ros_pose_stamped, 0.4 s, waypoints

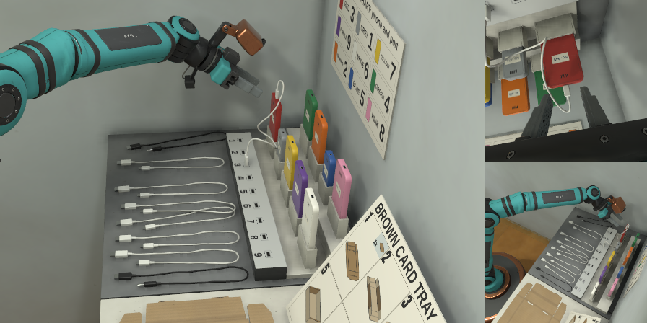R 966 114 196, 68 -47 -57, 57 82 0, 42. Base. Camera -72 -940 976, 57 60 -56, 74 -67 3
pose: {position: {x: 0.9657, y: 0.1135, z: 0.1965}, orientation: {x: 0.265, y: 0.845, z: -0.139, w: 0.443}}
gripper: {position: 0.0420}
base: {forward: 0.0000, left: 0.0000, turn_left: 0.000}

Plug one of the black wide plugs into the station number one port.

pose: {position: {x: 0.9082, y: 0.1699, z: 0.1855}, orientation: {x: 0.291, y: 0.932, z: -0.065, w: 0.204}}
base: {forward: 0.0001, left: 0.0000, turn_left: 0.000}
